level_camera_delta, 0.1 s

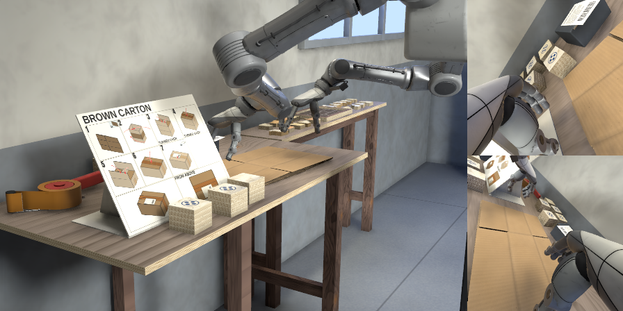R 228 381 1945, -10 99 -5, -97 -11 -19, 104, tips 9 -10 133, 25 112 135, 6 113 135, -11 113 131. L -43 398 1664, -19 95 -24, 86 4 -51, 54, tips 13 -17 134, 25 -87 136, 6 -86 135, -11 -87 131. Base. Camera 485, 0 24 97, 100 0 0

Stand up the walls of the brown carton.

R494501508499482503500t500500500i500500500m500500500r500500500 L500500500500500500499t500501499i500501500m500500500r500500500 B500500500
